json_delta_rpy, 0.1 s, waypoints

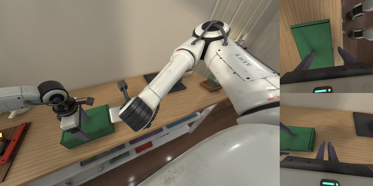R 426 -107 172, 65 -8 -76, -16 -99 -4, 14. L 466 100 96, 6 0 -100, -99 8 -6, 100. Base. Head -27 43. Camera 144 -38 549, 65 -33 -69, -46 -89 0

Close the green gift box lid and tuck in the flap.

{"right": {"position": {"x": -0.7, "y": -0.5, "z": 0.2}, "rotation": {"roll": -0.1, "pitch": -0.2, "yaw": 0.0}}, "left": {"position": {"x": -2.2, "y": -0.2, "z": 4.7}, "rotation": {"roll": 0.0, "pitch": 0.6, "yaw": -0.1}}, "base": {"forward": -0.1, "left": 0.1, "turn_left": 0.0}, "head": {"pan": 0.4, "tilt": -0.1}}
